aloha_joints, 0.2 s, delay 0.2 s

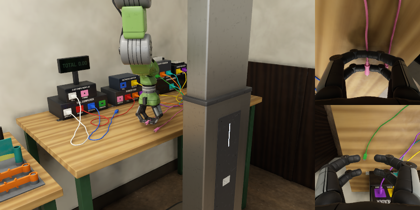R joints 47 2 56 37 39 -117 -99, 406 -548 145, 0 0 -100, -2 100 0, 28, tips 19 -22 131, 18 22 131, -18 22 131, -18 -22 131. L joints -45 -63 55 82 26 -89 94, 186 90 14, 0 0 -100, -92 -39 0, 0, tips 17 3 128, 18 -5 128, -18 -11 128, -18 10 128. Torso joints 842. Base. Camera -724 810 477, 73 -61 -31, -65 -76 -2
[-0.790, -1.096, 0.967, 1.437, 0.460, -1.558, 1.647, 0.00, 0.017, 0.003, 0.128, 0.018, -0.005, 0.128, -0.018, -0.011, 0.128, -0.018, 0.010, 0.128, 0.821, 0.043, 0.984, 0.640, 0.682, -2.046, -1.724, 0.22, 0.019, -0.022, 0.131, 0.018, 0.022, 0.131, -0.018, 0.022, 0.131, -0.018, -0.022, 0.131, 0.842, 0.000, 0.000, 0.000]

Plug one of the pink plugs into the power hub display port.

[-0.790, -1.127, 0.996, 1.468, 0.475, -1.598, 1.663, 0.00, 0.018, -0.019, 0.107, 0.018, 0.029, 0.094, -0.018, 0.024, 0.096, -0.018, -0.025, 0.096, 0.821, 0.043, 0.984, 0.640, 0.682, -2.046, -1.724, 0.22, 0.019, -0.022, 0.131, 0.018, 0.022, 0.131, -0.018, 0.022, 0.131, -0.018, -0.022, 0.131, 0.842, 0.000, 0.000, 0.000]
